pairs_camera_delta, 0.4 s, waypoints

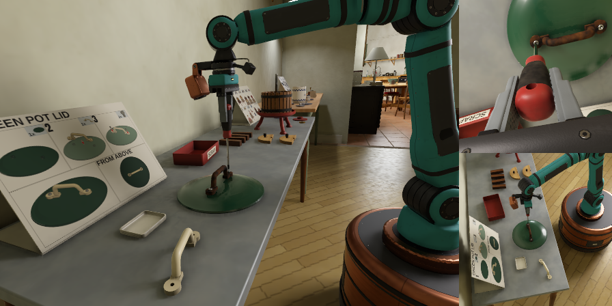R -9 -108 735, 5 96 28, -38 28 -88, 31. Camera 319, -5 -96 -28

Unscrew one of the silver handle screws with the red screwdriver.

position x=-2 y=+1 z=-2 rotation rx=+2.8 ry=+51.8 rz=+15.2 grip=-10
